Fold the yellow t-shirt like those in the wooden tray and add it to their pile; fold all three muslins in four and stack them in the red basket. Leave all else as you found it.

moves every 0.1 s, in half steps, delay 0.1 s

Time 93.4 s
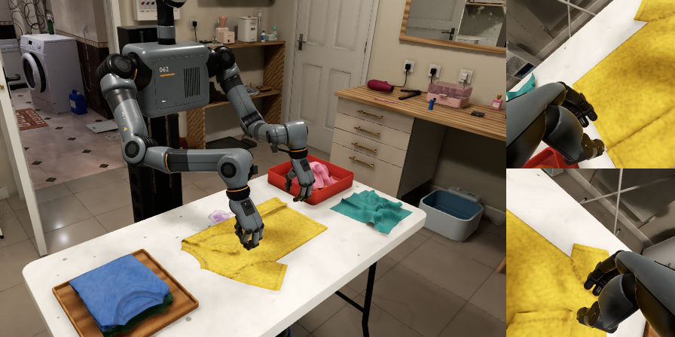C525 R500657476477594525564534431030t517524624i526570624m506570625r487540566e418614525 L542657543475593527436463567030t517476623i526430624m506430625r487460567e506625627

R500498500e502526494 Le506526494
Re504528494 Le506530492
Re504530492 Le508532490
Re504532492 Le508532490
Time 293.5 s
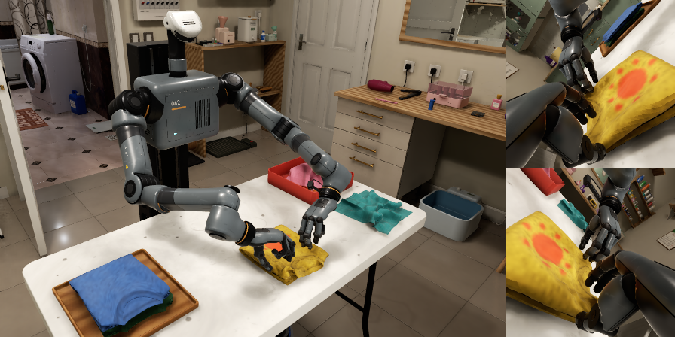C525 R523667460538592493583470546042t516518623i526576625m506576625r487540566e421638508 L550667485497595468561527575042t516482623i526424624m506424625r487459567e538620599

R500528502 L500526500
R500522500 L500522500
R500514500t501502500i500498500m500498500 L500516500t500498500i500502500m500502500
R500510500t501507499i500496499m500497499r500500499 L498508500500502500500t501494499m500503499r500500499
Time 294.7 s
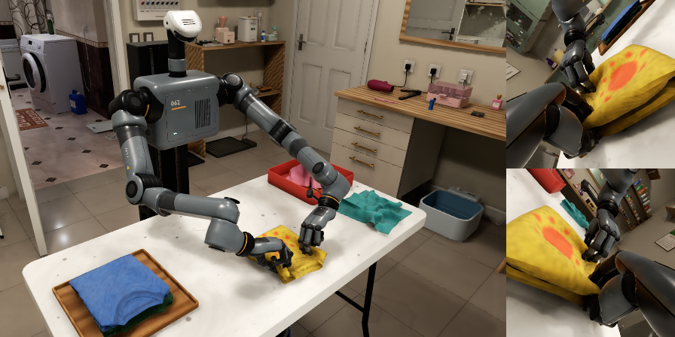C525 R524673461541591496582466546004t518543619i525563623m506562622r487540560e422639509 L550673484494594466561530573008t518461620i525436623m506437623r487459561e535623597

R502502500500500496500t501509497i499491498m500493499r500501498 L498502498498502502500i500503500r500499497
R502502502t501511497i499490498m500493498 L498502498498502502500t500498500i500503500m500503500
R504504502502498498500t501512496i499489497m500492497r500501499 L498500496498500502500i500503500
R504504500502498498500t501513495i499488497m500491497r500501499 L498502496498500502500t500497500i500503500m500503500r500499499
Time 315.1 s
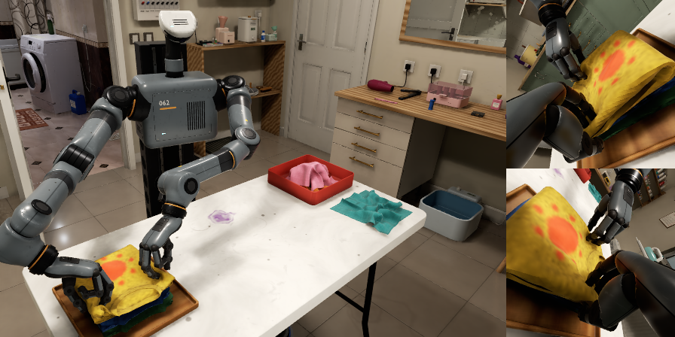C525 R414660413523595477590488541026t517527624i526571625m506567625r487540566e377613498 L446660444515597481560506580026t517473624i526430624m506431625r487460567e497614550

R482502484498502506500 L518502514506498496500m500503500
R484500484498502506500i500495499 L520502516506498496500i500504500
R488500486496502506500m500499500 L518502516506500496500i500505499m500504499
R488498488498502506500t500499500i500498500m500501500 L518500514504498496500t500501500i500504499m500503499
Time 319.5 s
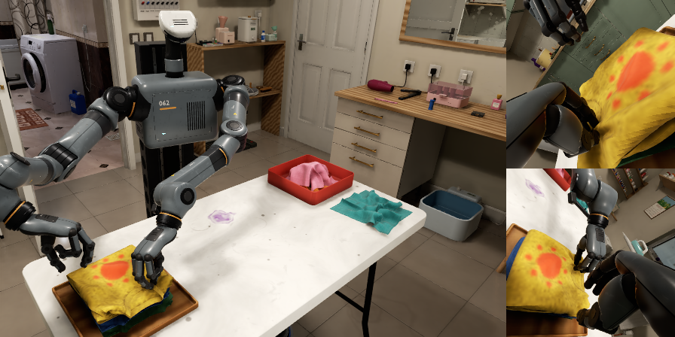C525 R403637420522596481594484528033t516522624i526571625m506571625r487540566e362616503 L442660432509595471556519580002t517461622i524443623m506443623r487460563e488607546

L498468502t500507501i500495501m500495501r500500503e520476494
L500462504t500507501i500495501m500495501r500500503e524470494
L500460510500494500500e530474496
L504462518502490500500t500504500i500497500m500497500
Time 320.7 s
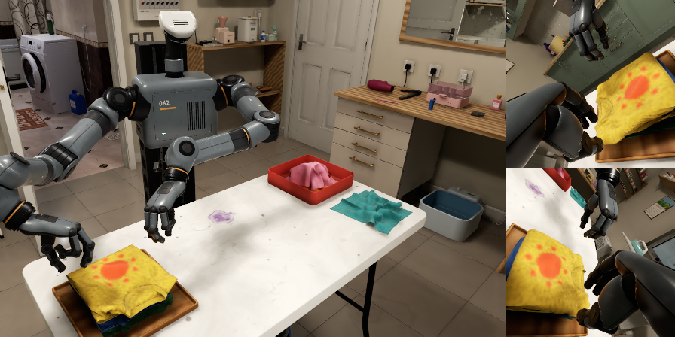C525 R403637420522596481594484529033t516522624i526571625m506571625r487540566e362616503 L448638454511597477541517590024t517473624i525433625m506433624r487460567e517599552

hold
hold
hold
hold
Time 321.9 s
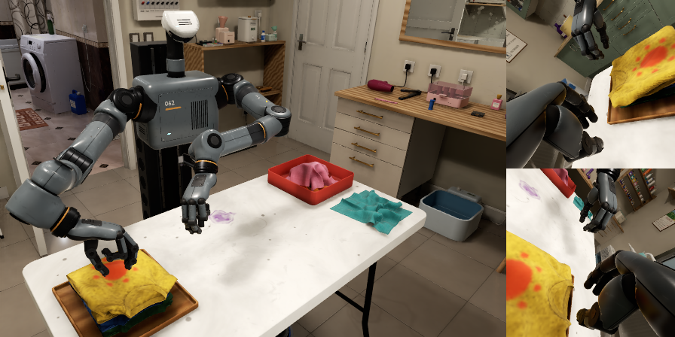C525 R433637419525596485589484543033t516522624i526571625m506571625r487540566e379616495 L472637461514597481526515595024t517473624i525433625m506433624r487460567e526599567

R502500500 B500500577
L502500502500498500500 B500500578
B500500576
B500500572
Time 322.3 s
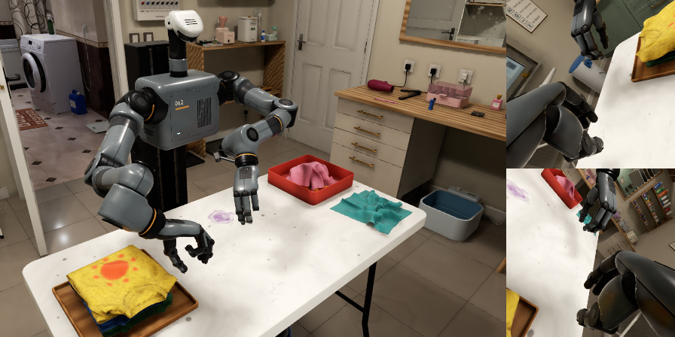C525 R476637425528596491577484561033t516522624i526571625m506571625r487540566e406616487 L505637475518597484504515599024t517473624i525433625m506433624r487460567e533599590

R498498502 L498498500 B500500565
B500500557
B500500546
R496500498 L498500498 B500500535
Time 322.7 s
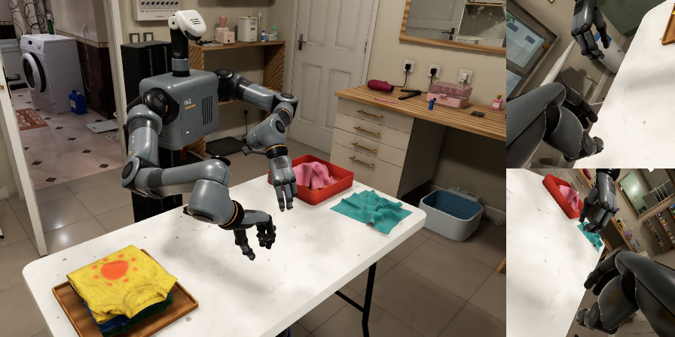C525 R511637439529596496564484575033t516522624i526571625m506571625r487540566e431616485 L530637493521597488484515597024t517473624i525433625m506433624r487460567e535599612

B500500521
R496500498 L496500498 B500500509
R496500498 L496498498500502498500
hold
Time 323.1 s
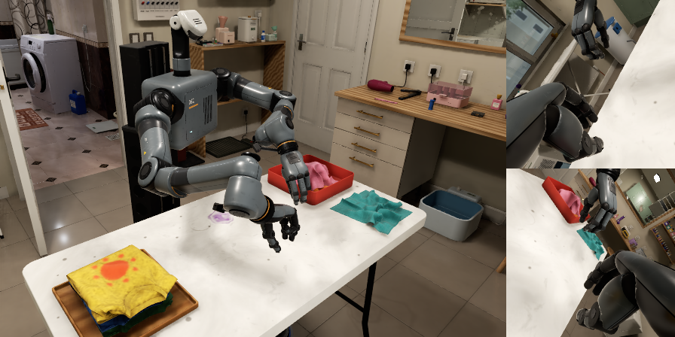C525 R523637445529596498558484580033t516522624i526571625m506571625r487540566e440616486 L538637501522597490476515596024t517473624i525433625m506433624r487460567e535599619

L500500500500500500500
hold
hold
hold
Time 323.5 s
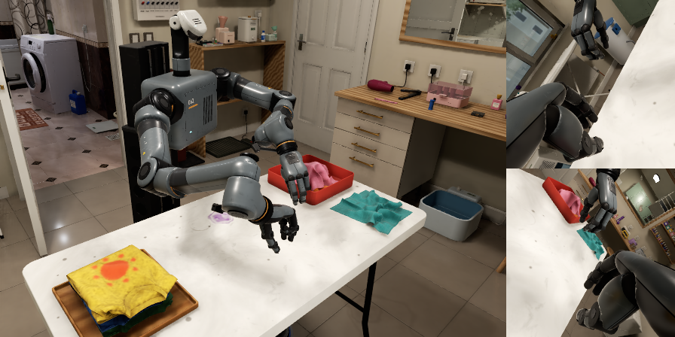C525 R523637445529596498558484580033t516522624i526571625m506571625r487540566e439616486 L537637501522597490477515596024t517473624i525433625m506433624r487460567e535599619

R493496540500508502500 L519492532500502502500t500501500i500499500
R489492582500516504500 L539486563500504504500m500499500
R484488602500520504500 L549484579498504504500i500499500
R486486602502520502500 L547484579498504504500t500502500i500499500m500498500
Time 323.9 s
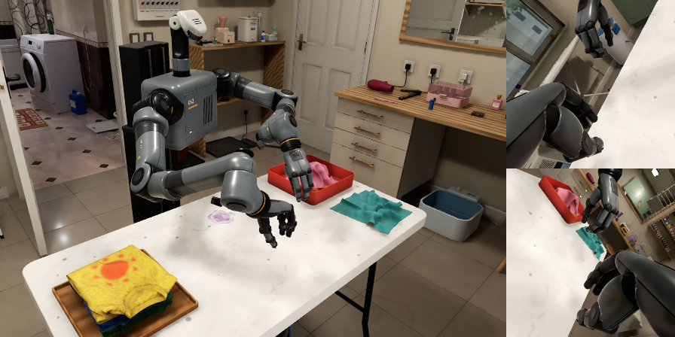C525 R521637452527596497563485576033t516522624i526571625m506571625r487540566e432622487 L541636507521597489479515597025t517474624i525432625m506433624r487460567e538599626

R491492596504518504500 L545486575500504504500m500499500e519488576
R493494590504518504500 L543486571502504506500i500499500m500499500e515480574
R495494590502520504500 L543488571502504506500i500499500
R497492590502520504500 L543488573500504504500t500501500i500499500m500499500
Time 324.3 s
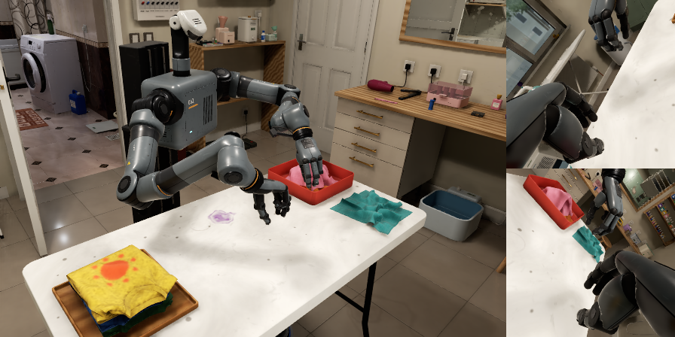C525 R519634473524597493574486566033t516522624i526571625m506571625r487540566e421631491 L551633523518598488481515597028t517475624i525431625m506431625r487460567e542597643

R499492588502518504500 L541490573500504504500i500499500
R501494586502518504500 L539490571500504506500t500501500i500499500m500499500
R505496582502518504500 L539494571500504506500t500501500i500499500m500499500
R507496580502520504500 L539494569500504504500t500502500i500499500m500499500
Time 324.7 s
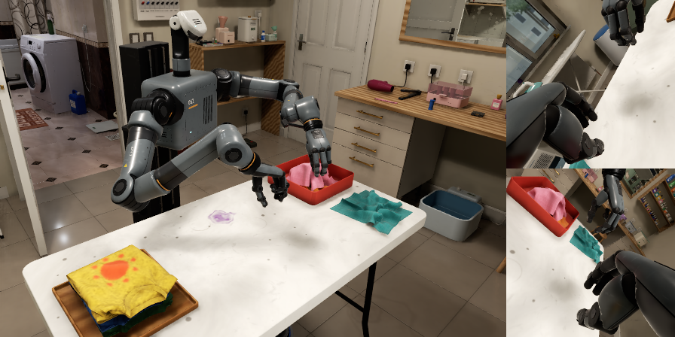C525 R519633492520598491583488554033t516522624i526571625m506571625r487540566e416635494 L560631538514598487484515597029t516476624i526430625m506430625r487460567e542595658

R511496578500520504500 L537496569500504504500t500501500i500499500m500499500
R515496576500518504500e524508506 L535496569500504504500e487480556
R517498574502512502500 L535498569502504504500
R517500572504508500500 L535500567
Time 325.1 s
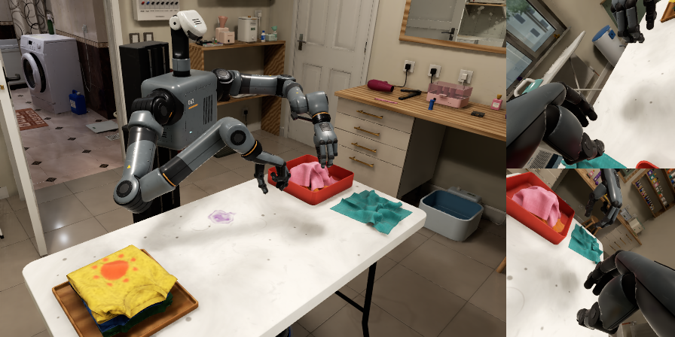C525 R521632509515598488591491541033t516522624i526571625m506571625r487540566e419636495 L568630553511598486486516598032t516477624i526429625m506429625r487460567e539592671

R517500570504506500500 L533500567502504502500
R519500570504504500500 L531498566502504502500
R521500570504504500500 L531500566504502502500
R523500570504506502500 L529502564504502502500
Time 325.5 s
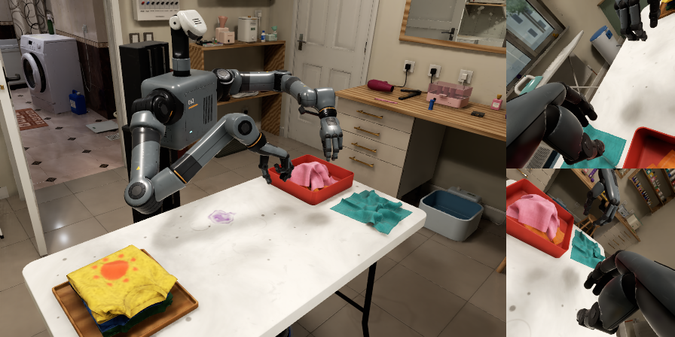C525 R525632524514598490593490536033t516522624i526571625m506571625r487540566e426637497 L575629568509599487489514598032t516477624i526429625m506429625r487460567e536589681

R523500568504506502500 L529502564502504502500
R525500568504506500500 L529502564502504502500
R527500568504504500500 L527500564e484486528
R529500566504504500500 L525502564502502502500e484484526
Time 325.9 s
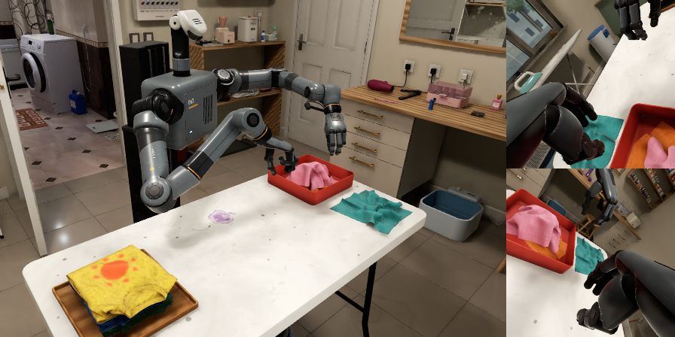C525 R530632539513599492594490532033t516522624i526571625m506571625r487540566e437638499 L581630582508599488491512599032t516477624i526429625m506429625r487460567e532588689

R529500564504506500500 L525504564504502502500
R531500562504506500500 L525504562504504502500
R535498563502504500500 L525504562
R537500563502504500500 L523504562502502502500
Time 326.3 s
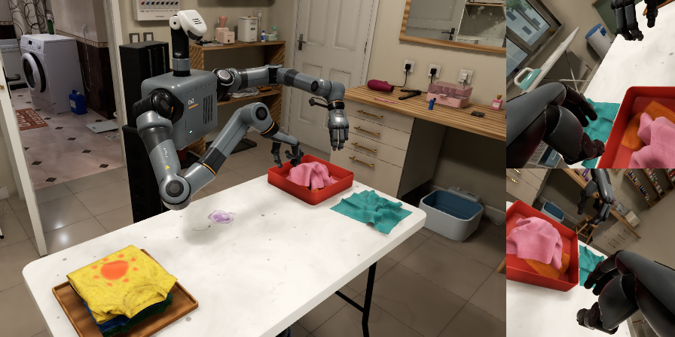C525 R537632554512599495596490528033t516522624i526571625m506571625r487540566e449638504 L587631596507599490493510599032t516477624i526429625m506429625r487460567e528585694

R539500561504506500500 L521506562502502502500
R537500553504506500500 L519506556502502502500
R523498532 L511504534
hold
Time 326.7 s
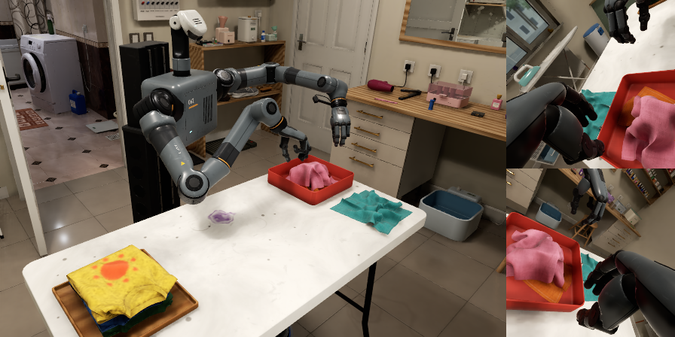C525 R545632566511599496597490524033t516522624i526571625m506571625r487540566e461636511 L591632609505599491494509599032t516477624i526429625m506429625r487460567e525585698

R500500500
L498498498
R498502502t501501500m500499500 L500500496500502500500
R494504520500494500500i500499500 L498504476502508498500
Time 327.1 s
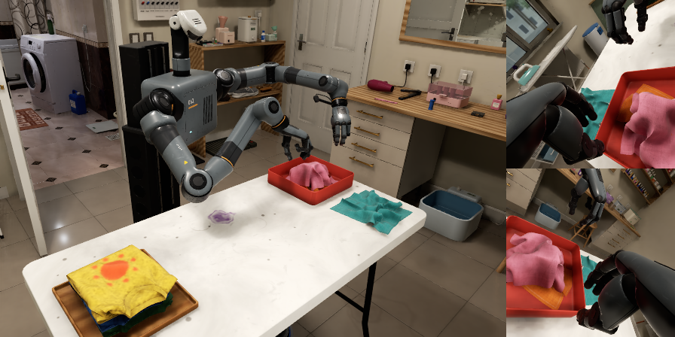C525 R546632568511599496597490523033t516522624i526571625m506571625r487540566e462636512 L592632610505599491494509599032t516477624i526429625m506429625r487460567e525585698

R487508538502488502500t500502500i500498500m500498500 L497506450502514498500t500499500i500501500m500501500
R487512546502486504500t500506499m500498499 L493508436502516498500e533514461
R487516546502486504500t500502500i500498500m500498500 L491508438502518496500t500498500
R487518546500486502500t500504499i500498499m500498499 L487510446502518496500t500499500
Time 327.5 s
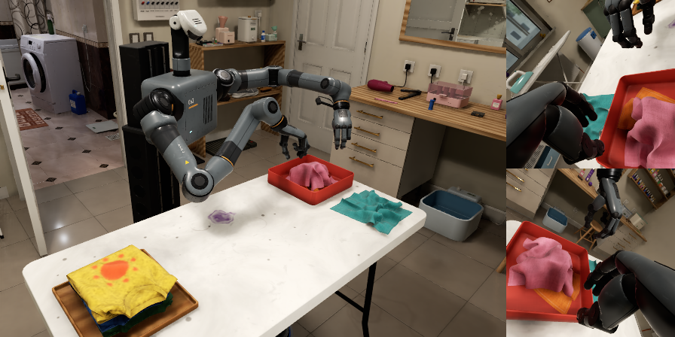C525 R544634575510599498595491530029t517524623i526569625m506569624r487540566e463637514 L591633602505600492503508600031t516477624i526430625m506430625r487460567e529587692

R489520546500486502500t501509498i500495499m500495499r500500497 L483512450500516496500t500498500
R491520544502486504500t500501500i500499500m500499500r500500501 L479514456500516496500t500500499i500501500m500501500
R493520542502486504500t501508498i500496499m500496499r500500499 L475516460502518498500
R495522538502488502500t499495502i500501501m500501501r500500502 L471518466504518498500t500501500
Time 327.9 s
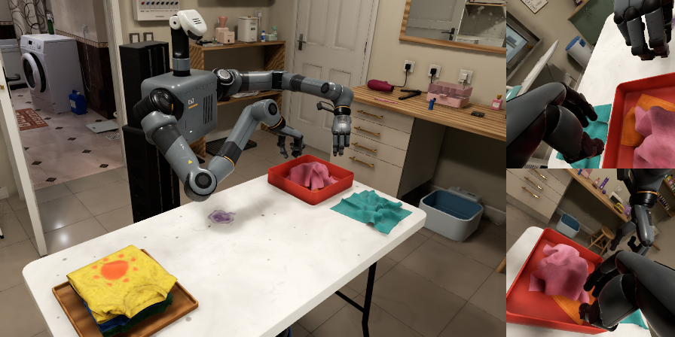C525 R542638584508600499592493540018t517531622i525566624m506566624r487540565e464638517 L588636591507599492516507598028t517475624i526430625m506430625r487460567e534591685

R497526538502488502500 L469520468506516496500
R497528536502488502500m500502501r500500501 L466522469508516496500
R497532536502488502500t500498500i500501500 L464524471508516496500
R499534536502490502500 L462528471506516496500e508506480
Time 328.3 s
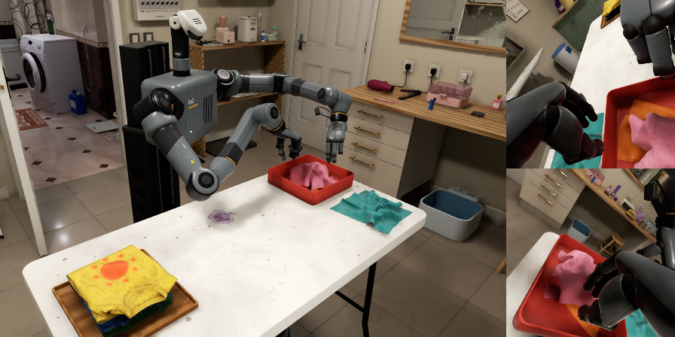C525 R541644593506600501588494548023t517527624i525567625m506566624r487540567e465639520 L581640584508600496529502596029t516476624i526431625m506431625r487460567e536593680

R501536536502490502500 L464532473506516496500e508504480
R503538532502488500500 L462534477508518496500
R504538530502488500500 L462532481508516496500
R502524518 L474520488504510498500
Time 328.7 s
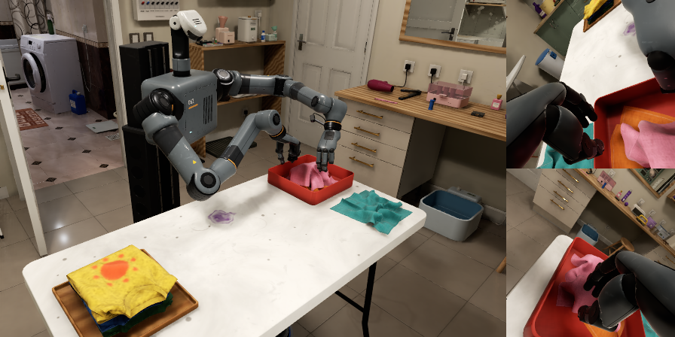C525 R541652600505600502583495555024t517527623i525567625m506567624r487540567e465641523 L573647578511599500540495591029t516476624i526431625m506431625r487460567e538595676

R500508506502498500500
hold
hold
hold
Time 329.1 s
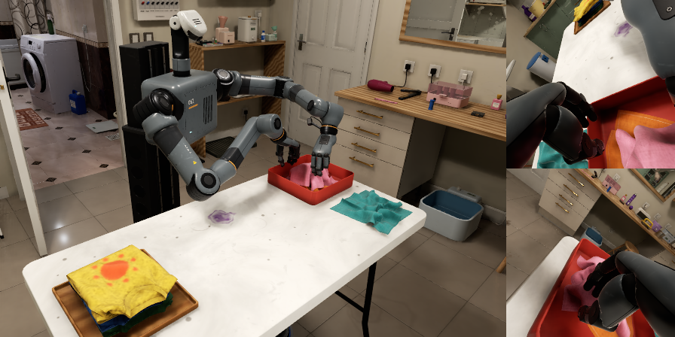C525 R542655603504600503582494558024t517527623i525567625m506567624r487540567e465641524 L570650577512599502544493589029t517476624i526431625m506431625r487460567e538596675

hold
hold
L502500500
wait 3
R504512504500496500500 L516488522500502500500t500499500
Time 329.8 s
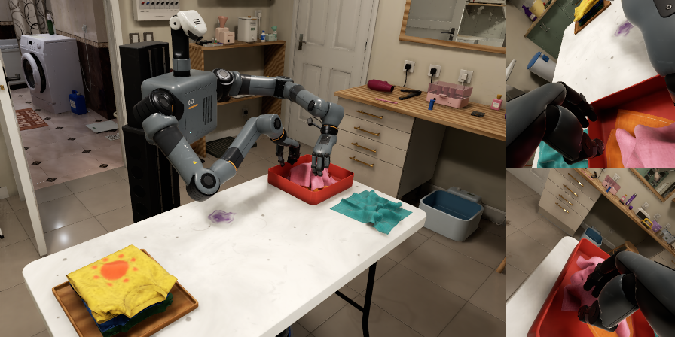C525 R542655603504600503582494557024t517527623i525567625m506567624r487540567e465642524 L570650577512599501544493589029t517476624i526431625m506431625r487460567e538596675

R508524506500494500500 L531478546500504502500
R508528508500494500500 L537476561500504504500
R508526508500494500500 L533478561500504504500t500499500
R506526506500492500500 L529480558500506502500i500501500m500501500
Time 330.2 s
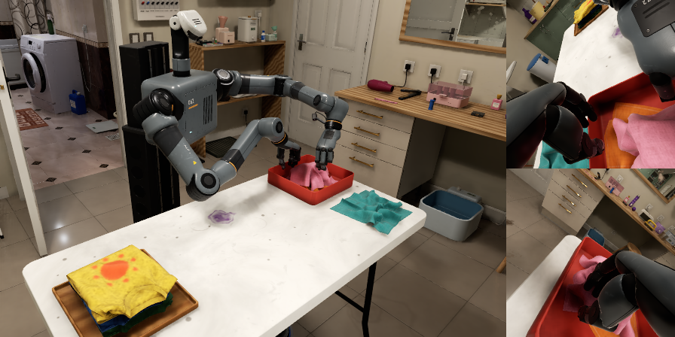C525 R543659604504600503580495560024t517527623i525567625m506567624r487540567e465642524 L576646585511599501546494588028t517475624i526431625m506431625r487460567e537594678

R504524506500492500500 L525484558502506502500
R504524504500494500500 L523488560502504502500e492484520
R504524504500494500500 L519492560500504502500
R502526502 L515496566498506504500
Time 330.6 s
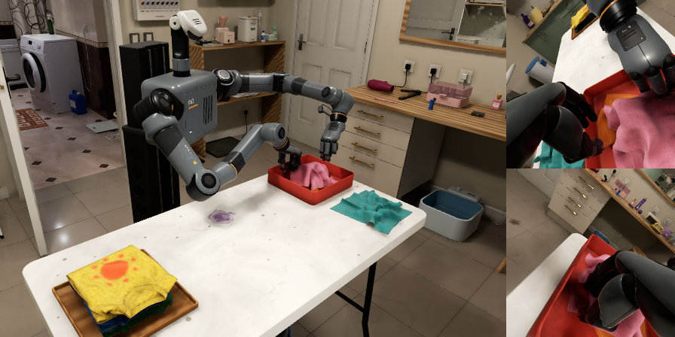C525 R544664605504600503576495564024t517527623i525567625m506567624r487540567e465642525 L581643598509600501550495587026t517474624i525432625m506432625r487460567e535592684

R500528502 L511500572498506506500
R500528502 L507498576498506506500
R500528500 L501500576498506506500
R500522500 L499500564498506506500
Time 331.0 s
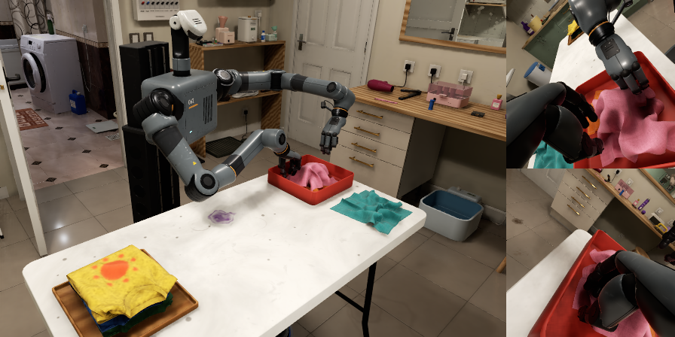C525 R545670605504600503575495566024t517527623i525567625m506567624r487540567e464643525 L584642613506600499554498584026t517474624i525432625m506432625r487460567e531590690

R500514500t500501500i500498500m500499500 L499500546500506506500
R502508500t500504499m500498499r500500499 L500500528500504504500
Rt501509498i500496499m500496499r500500497 L500500514
R502508502t501514497i500495499m500494498 L502502508
